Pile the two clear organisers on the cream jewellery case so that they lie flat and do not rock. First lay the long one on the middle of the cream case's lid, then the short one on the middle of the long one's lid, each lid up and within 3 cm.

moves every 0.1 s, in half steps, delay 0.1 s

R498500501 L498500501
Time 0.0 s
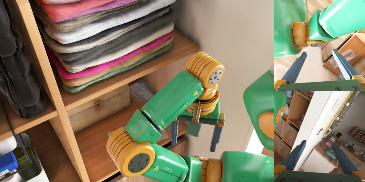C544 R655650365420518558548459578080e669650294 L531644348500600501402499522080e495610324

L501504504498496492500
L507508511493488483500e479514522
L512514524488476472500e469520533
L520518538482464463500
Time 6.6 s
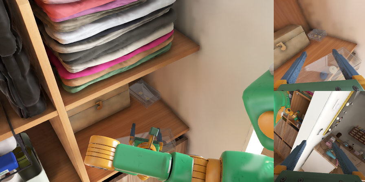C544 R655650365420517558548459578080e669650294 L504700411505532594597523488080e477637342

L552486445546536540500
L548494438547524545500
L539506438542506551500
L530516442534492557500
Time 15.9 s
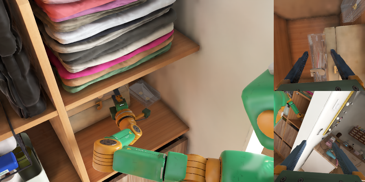C544 R655650365420518558548459578080e669650294 L472682446468500595504600501069e477651350

L504490462501486471500
L500488467503478456500
L492486471504470443500
L489488474505468434504
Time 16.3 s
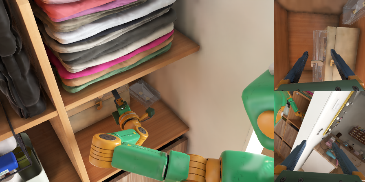C544 R655650365420518558548459578080e669650294 L473680439460507591523597502069e477645349

L488490476509468433500
L484496479513468432500
L482500480515470432500
L481504484517470433500
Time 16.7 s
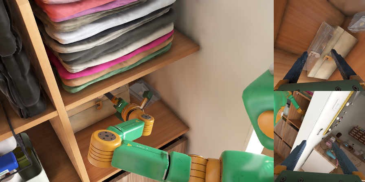C544 R655650365420517558548459578080e669650294 L471679434448527581565574517073e477641347

L480508487518470435500
L480512493518470437504
L479514497521470440500
L479512506520472449500
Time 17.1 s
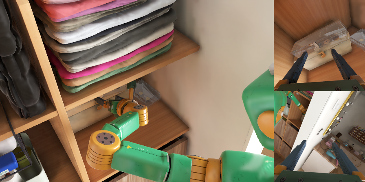C544 R655650365420517558548459578080e669650294 L467680432449543574586533540077e477638344

L476510517515478463500
L472506528508486477500
L470502535503494489500
L469502539501498498500
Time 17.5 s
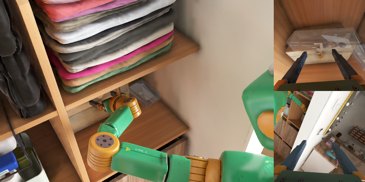C544 R655650365420518558548459578080e669650294 L461683437451551571583501556077e476643347

L468502542
L468500542
L470500541
L472500536
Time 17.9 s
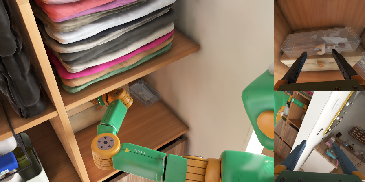C544 R655650365421518558548459578080e669650294 L454683446452551571582499557077e478654354

L477500529
L483500521
L491500513499500502500
L495498505
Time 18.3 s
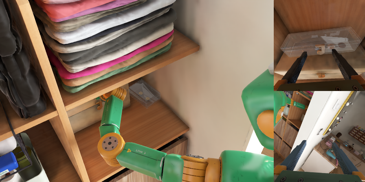C544 R655650365421518558548459578080e669650294 L450683452452551571582499557077e480659358

hold
hold
hold
L506496490
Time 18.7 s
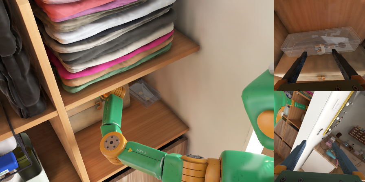C544 R655650365421518558548459578080e669650294 L450683453451551571582500557077e481660360

L514494482501502502500
L531490477499504504500
L550490476496506507500
L573494485490510511500
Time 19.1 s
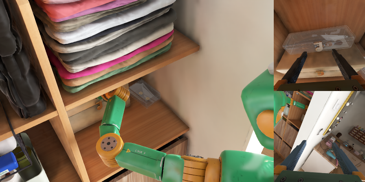C544 R655650365420518558548459578080e669650294 L456681449451550572584503555077e479656356

L592502496484514510500
L602518510478514504500e526532543
L605532520476514494476
L600544527475512484500
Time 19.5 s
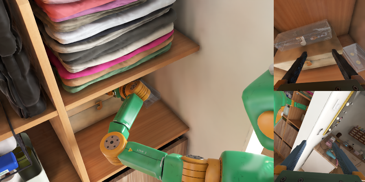C544 R655650365421518558548459578080e669650294 L476684450456558568588513545062e484662363

L594554533475512478463
L582560544479514477500
L570560554484518479468
L558556563494522485500
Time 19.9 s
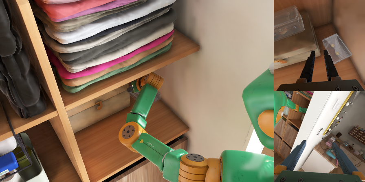C544 R655650365421518558548459578080e668650294 L493695459471573562593507536015e493666373

L545548567502526491500
L529534554507524496500
L517520539508518498500
L506508521506510498500
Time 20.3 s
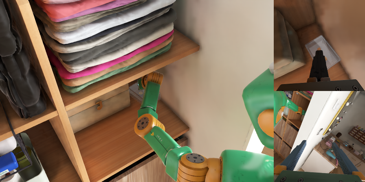C544 R655650365421518558548459578080e668650293 L502704472486574565598502520000e505667381

hold
hold
hold
hold
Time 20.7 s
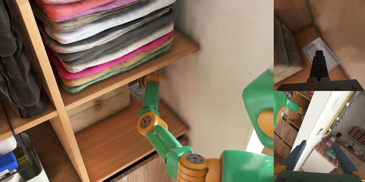C544 R655650365420518558548459578080e668650293 L502705474488573567599501517000e507666383

hold
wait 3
L499504496
L498508492
L498508492501500498500
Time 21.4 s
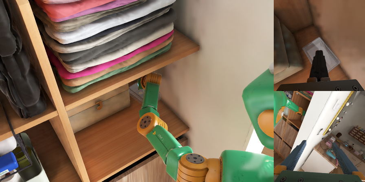C544 R655650365420517558548459578080e668650293 L502705474488573567599501517000e506667382

L498508494
L499508496
L499506496
L498506494
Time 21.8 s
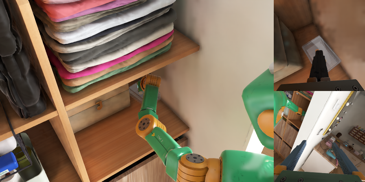C544 R655650365420518558548459578080e668650294 L502707473489573568599500517000e506668381

L498504492
L497504488
L496502485
L496502478498502501500
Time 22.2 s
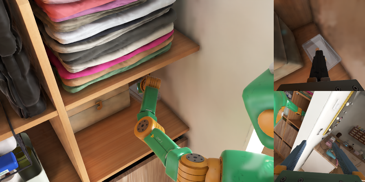C544 R655650365420517558548459578080e668650294 L502708472488573568599500517000e504669380

L497504474
L498506469
L501506465498500499500
L505506457
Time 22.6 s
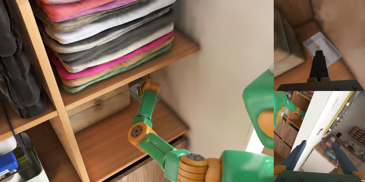C544 R655650365420517558548459578080e668650294 L502708465489573567599500516000e498671375

L509504450498498499500
L514504444498496499500
L517506440496494499500
L524506436495494497500
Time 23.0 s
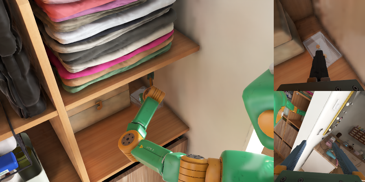C544 R655650365420517558548459578080e669650294 L505708454487574566598500519000e491672368

L529506430495494497500
L533506429496494499500
L534506427496494499500
L535506429495492497500
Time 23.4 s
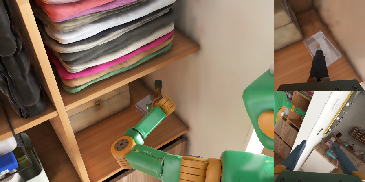C544 R655650365420517558548459578080e669650294 L512709439484574565597500523000e486671363

L534506433495492497500
L535506437496494499500
L532506442496494499500
L526506452
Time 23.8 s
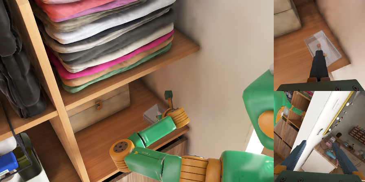C544 R655650365420517558548459578080e669650294 L519709426481575563596500528000e487672362

L521506461498496499500
L514506474
hold
hold
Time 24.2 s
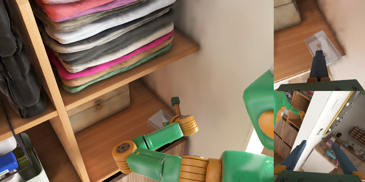C544 R655650365420517558548459578080e669650294 L522709420480575563595500530000e488674362

hold
L498498501
L495494503498500499500
L483492515
L475496521
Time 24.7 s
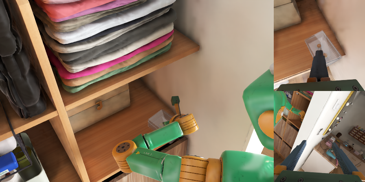C544 R655650365420517558548459578080e669650294 L521708421481576562595500530000e487673363

L477502516
L486510508
L493510504
hold
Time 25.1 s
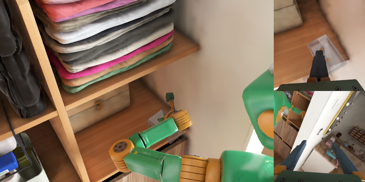C544 R655650365420517558548459578080e669650294 L518709425481576562595500530000e486672361

L501506496500496500500
L502506493498494501500
L505506488498492499500
L508506483498490499500
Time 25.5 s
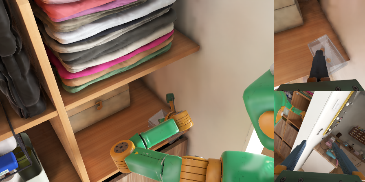C544 R655650365420517558548459578080e669650294 L518709424478576561594500533000e487673363

L508504483500490500500
L507504488500492500500
hold
hold
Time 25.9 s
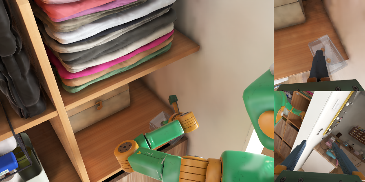C544 R655650365420517558548459578080e669650294 L520709422474576560592500539000e490676364

hold
L499500498
L498494501502498499500
L498484507512496499500
L495476514526494497500
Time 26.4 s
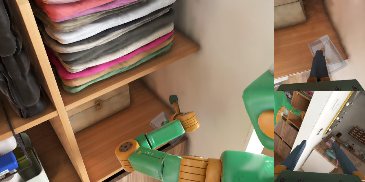C544 R655650365420518558548459578080e669650294 L519708422474575561592499540000e490676364

L491476519543490497500
L490478517556488493500
L491480505562490485500
L491484490564494477500
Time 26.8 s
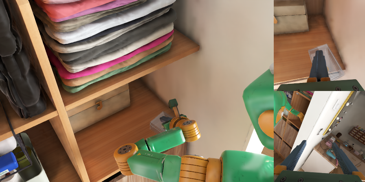C544 R655650365420517558548459578080e669650294 L518703426471552580588481544000e487677358

L494492469564500467500
L499498451557504458500
L503506435547510450500
L506514428539516444500
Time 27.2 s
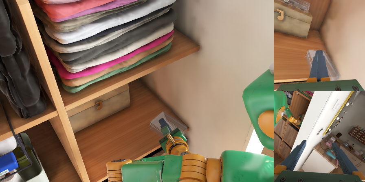C544 R655650365420517558548459578080e669650294 L517702420479524595579447531000e482676349

L510522427529522438500
L514528434520526437500
L515534448510530435500
L519538464501532435525
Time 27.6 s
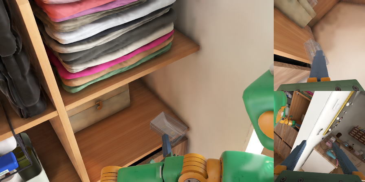C544 R655650365420517558548459578080e669650294 L520707404503504600545411503000e479672341

L520538482495532443500
L519536493492530453540
L515526500493522465540
L509516504494514477524
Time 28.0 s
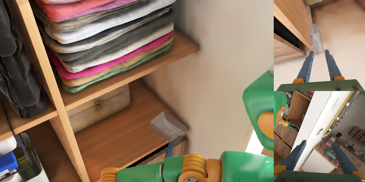C544 R655650365420517558548459578080e669650294 L524715401527500596507400498052e479673340

L503508503495506489500
hold
hold
hold
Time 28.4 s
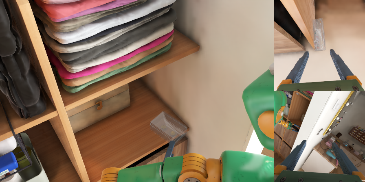C544 R655650365420517558548459578080e669650294 L525716401532500595500400500065e479673341

hold
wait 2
L501500502
hold
hold
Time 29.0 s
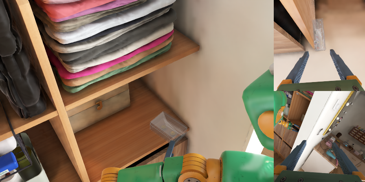C544 R655650365420517558548459578080e669650294 L525716402532500595500400500065e479673341

L498500499
L499500502
L501502510502500499500
L503502520
L506500531501498498500
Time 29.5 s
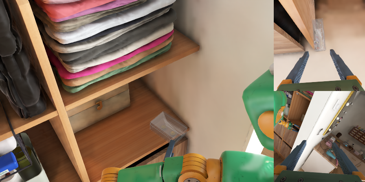C544 R655650365420517558548459578080e669650294 L526716403532499595500400499065e480674341

L508500537501498498500
L507502535501498498500
L507502527501500498496
L503500518
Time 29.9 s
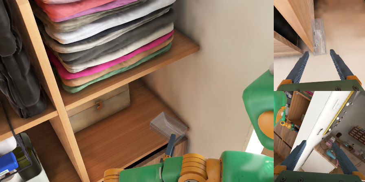C544 R655650365421518558548459578080e669650294 L528716411531497595498400498063e481677343

L500500508500500500500
hold
hold
L499500498500500500480
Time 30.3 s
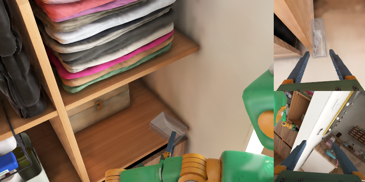C544 R655650365420517558548459578080e669650294 L528716413531497595497400498061e482677343

hold
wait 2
L498504499498500501496
hold
hold
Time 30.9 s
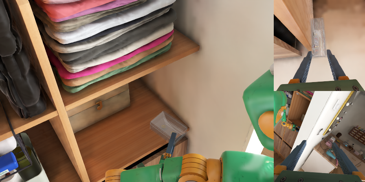C544 R655650365420517558548459578080e669650294 L528715413531496595497400497044e482677343

L499500498
L499496498
L499486498
L499476496500498500500
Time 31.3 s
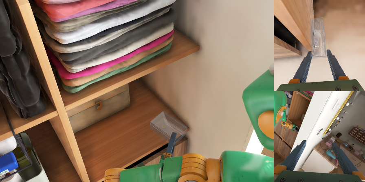C544 R655650365420518558548459578080e669650294 L528714412531498595498400498044e481676343

L497470497502494499500
L494466500504488499500
L487464506504480499500
L479466508502474499500
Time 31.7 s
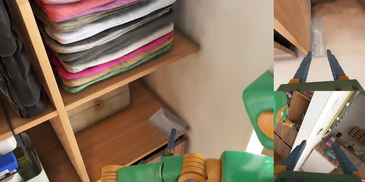C544 R655650365420517558548459578080e669650294 L527708413522498598498400498044e480673343

L474468511502468499500
L470470512502464501500
L468468513502462501500
L468466513502462501500
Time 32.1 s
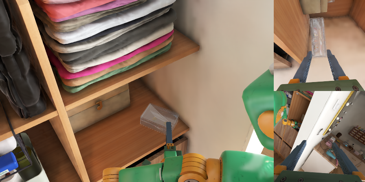C544 R655650365420517558548459578080e669650294 L521702415499498600499400498044e480675343

L467464515504462501500
L463462516504462499500e520530513
L461460519502462499500
L460458519502462501500
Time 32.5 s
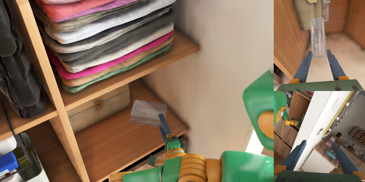C544 R655650365421517558548459578080e669650294 L514695418471498596499400498044e484681344

L458454521502462501500
L456452522502462501500
L453450525502462501500e537524531
L450448530502464501500e543526530
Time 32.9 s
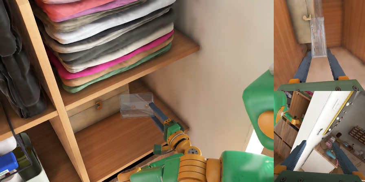C544 R655650365421517558548459578080e669650294 L504684424442498582500400498044e493689351

L447446533502466501500e546524531
L445446533502468501500e545516538
L443450536501472502500e532500543
L442452540501476502500
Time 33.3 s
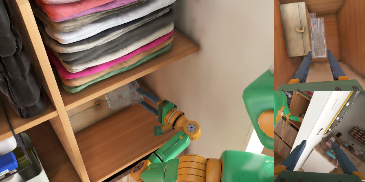C544 R655650365421517558548459578080e669650294 L492673431424499565500400498044e502692360

L441454545502480501500
L440458547502484501500
L439464549501490502500
L437470552501494502500
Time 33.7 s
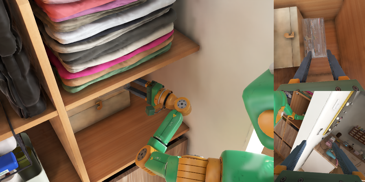C544 R655650365421517558548459578080e668650294 L480665442417499555500400498044e504686369

L437478552
L439486551501502502500
L448494545501506502500
L456498537
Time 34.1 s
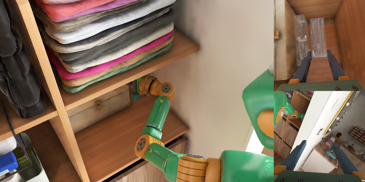C544 R655650365421517558548459578080e668650294 L468661453417499555500400498044e504680374

L469498525500504500500
L481500515500504500500
L491500506
hold
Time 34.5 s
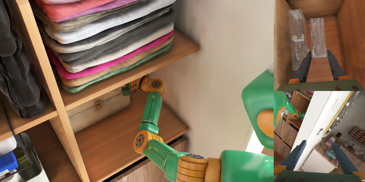C544 R655650365421518558548459578080e668650294 L463662458418499557499400498044e503678375

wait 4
L499498496
hold
L499498496
hold
hold
L497504497
L493510498
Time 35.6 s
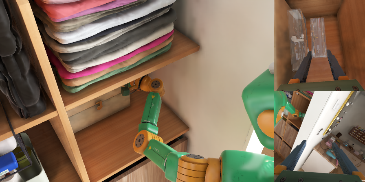C544 R655650365420518558548459578080e668650294 L463661458418499557500400498044e503678375

L489518499499502498500
L487524497
L489524497498500499500
L493522498498500499500
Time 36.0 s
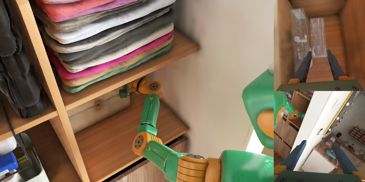C544 R655650365420518558548459578080e668650294 L462665458418500558499400498044e502679374

L497516497
L499508496500500500518
hold
hold
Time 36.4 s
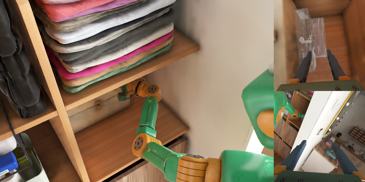C544 R655650365420518558548459578080e668650294 L461669458418501558498400499061e502679373

L499500498
hold
L505500495
L513500488
L523500479
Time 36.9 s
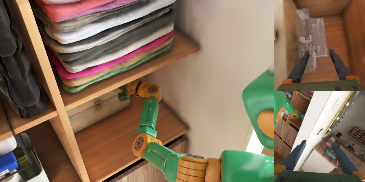C544 R655650365420518558548459578080e668650294 L461669458418501558498400499062e502680373

L527498470497502503500
L525496460486506510500
L514498453476512519500
L498502447465516530500e432484439
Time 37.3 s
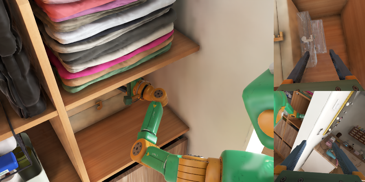C544 R655650365420518558548459578080e668650294 L467668452420501560502400504062e500683369

L483504444454518539504
L472508448445516542500
L467510455442510540500
L469510469444508538500
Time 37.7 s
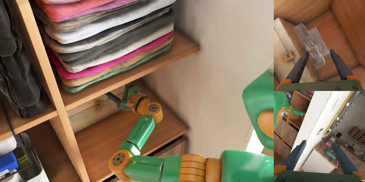C544 R655650365420517558548459578080e669650294 L464670440429502570533413536066e481670352

L472510481447508535500e470416481
L478508494447510533500e483448484
L483506505443514536500
L483500513442518538500
